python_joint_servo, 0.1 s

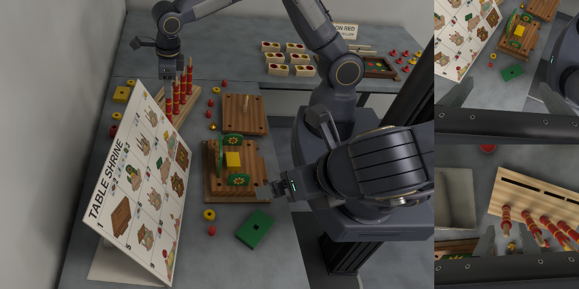R joints 2 43 13 73 -31 70 19, 567 -198 966, 0 -1 -100, 0 -100 1, 39. L joints -15 -12 -29 107 6 77 -88, 333 274 1125, 17 -50 -85, -95 -31 0, 110. Torso joints 515. Base. Camera 532 621 1587, -11 -69 -72, -99 6 10
right.servo_j([0.040, 0.747, 0.225, 1.281, -0.538, 1.230, 0.339])
right.gripper.move(0.039)
left.servo_j([-0.270, -0.212, -0.507, 1.863, 0.109, 1.342, -1.538])
left.gripper.move(0.110)
torso.move(0.515)
base.move(0.000, 0.000, 0.000)

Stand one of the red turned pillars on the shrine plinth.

right.servo_j([0.049, 0.772, 0.214, 1.308, -0.547, 1.174, 0.349])
